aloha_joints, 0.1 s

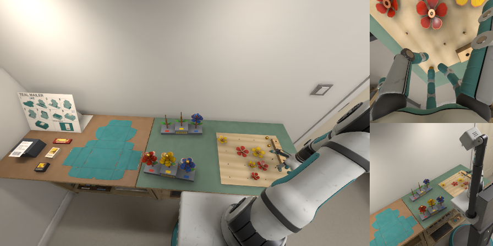R joints 51 38 112 1 31 35, 371 -375 95, 0 1 -100, 6 -100 -1, 31, tips 0 -23 146, 113 -37 129, 14 19 146, -14 19 146, -112 -37 129. Torso joints 802. Base. Camera 19 189 895, 64 4 -76, 7 -100 0
[0.883, 0.658, 1.946, 0.016, 0.542, 0.610, 0.20, 0.000, -0.023, 0.146, 0.113, -0.037, 0.129, 0.014, 0.019, 0.146, -0.014, 0.019, 0.146, -0.112, -0.037, 0.129, 0.802, 0.000, 0.000, 0.000]

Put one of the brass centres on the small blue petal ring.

[0.977, 0.720, 1.877, 0.004, 0.547, 0.527, 0.20, 0.000, -0.024, 0.146, 0.113, -0.036, 0.129, 0.014, 0.019, 0.146, -0.014, 0.019, 0.146, -0.113, -0.037, 0.129, 0.802, 0.000, 0.000, 0.000]
